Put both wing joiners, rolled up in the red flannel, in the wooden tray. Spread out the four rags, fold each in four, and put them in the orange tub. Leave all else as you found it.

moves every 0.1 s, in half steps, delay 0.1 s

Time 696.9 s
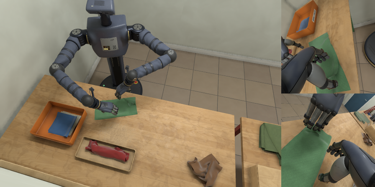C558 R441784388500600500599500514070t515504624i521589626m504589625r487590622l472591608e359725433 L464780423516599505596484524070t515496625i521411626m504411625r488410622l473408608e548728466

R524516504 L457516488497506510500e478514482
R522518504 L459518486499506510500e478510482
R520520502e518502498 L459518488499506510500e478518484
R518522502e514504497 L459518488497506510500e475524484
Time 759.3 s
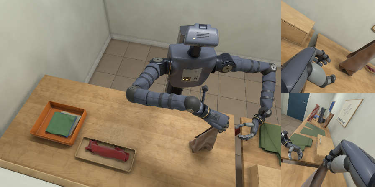C558 R596705330541591503579466450000t514539625i521549625m504548626r487547621l472549609e489700370 L654776344405532495495500600040t515481624i521426625m504426625r488425621l473423610e719741445

hold
hold
hold
hold
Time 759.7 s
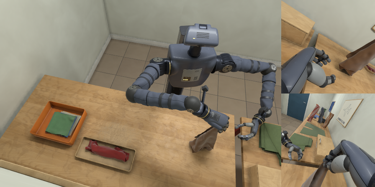C558 R596705330541591503579466450000t514539625i521549625m504548626r487547621l472549609e489700370 L654776344405532495495500600040t515481624i521426625m504426625r488425621l473423610e719741445

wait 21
L493500495t500496500i500505500m500505500r500505500l500504500
L487500487500502502500
L480500482500504502500t500496500i500505500m500505500r500504500e491540485
L476500478500506502500t500497500i500503500m500503500r500504500l500504500e486550479
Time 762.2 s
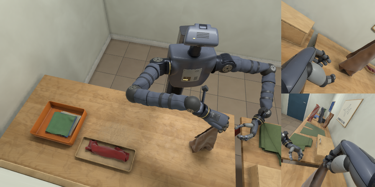C558 R596705330541591503579466450000t514539625i521549625m504548626r487547621l472549609e489700370 L652776343405531496495500600033t515478624i521430625m504429625r488429621l472426610e718743443

L474498474500506502500t500499500i500499500m499500500e484550473
L471498472500506502500t500497500i500502500m500501500e485538469
L472500474500506502500t500498500i500501500m500501500
L471500472500506502500t500497500i500502500
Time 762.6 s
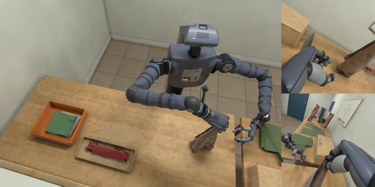C558 R596705330541591503579466450000t514539625i521549625m504548626r487547621l472549609e489700370 L647775338404530500500500600029t515475624i521432625m504431625r488432621l472430610e715753438

L472500474500506502500t500492498i500505499m500503499
L472500474t499500500i500499500m500500501
L472500474500504502500i500498500m500499500
L472500474498506502500t500504501
